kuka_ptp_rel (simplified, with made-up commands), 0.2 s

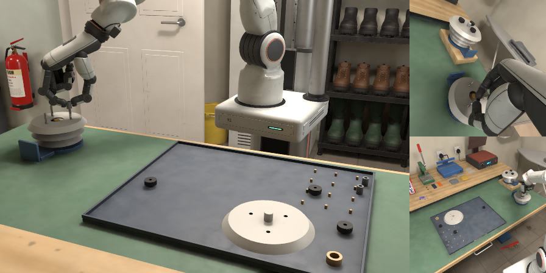R joints 26 13 109 -39 28 38, 616 -301 933, 3 -3 -100, 70 -71 5, 0, tips 24 49 154, 26 78 157, 9 63 92, -15 60 82, -31 59 74. Torso joints 440. Base. Camera 1359 528 1263, -81 -46 -36, -50 87 0

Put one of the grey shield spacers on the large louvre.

PTP_REL {A1 -0.13, A2 0.31, A3 0.32, A4 -0.76, A5 -0.55, A6 1.20}
